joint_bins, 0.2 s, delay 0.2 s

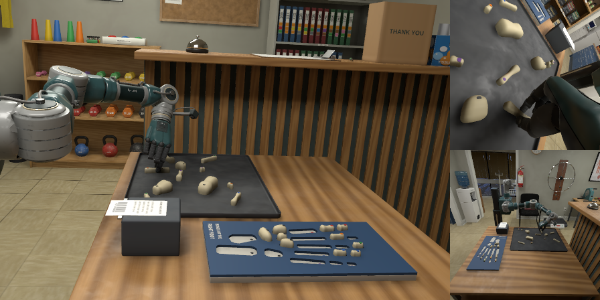R joints 98 -7 104 66 -131 -107 111, 485 -381 22, -1 21 -98, -100 -10 -1, 0, tips 15 37 124, 16 58 125, 6 44 73, -10 40 65, -22 39 59. Torso joints 502. Base. Camera -770 -388 413, 96 -15 -26, -14 -99 6

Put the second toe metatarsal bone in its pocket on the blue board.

131 128 129 128 125 127 128 1 128 128 128 128 128 128 128 128 127 128 128 127 128 129 127 128 128 128 128
